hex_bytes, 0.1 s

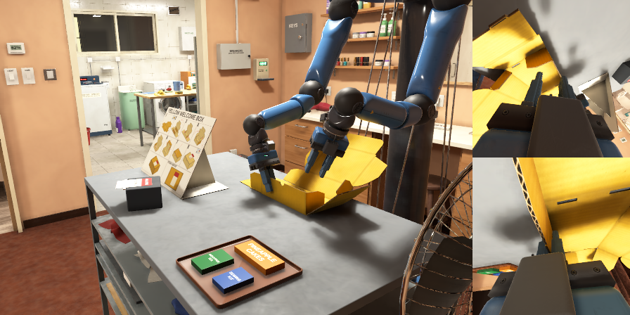R 107 437 1199, 23 90 -36, 85 -1 53, 7. L 223 331 1052, -32 92 24, -94 -34 2, 35. Base. Camera 1316, -1 26 96, 100 3 0

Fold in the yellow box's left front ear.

800800800800800800FF87E084089685A7B6611A18800800800
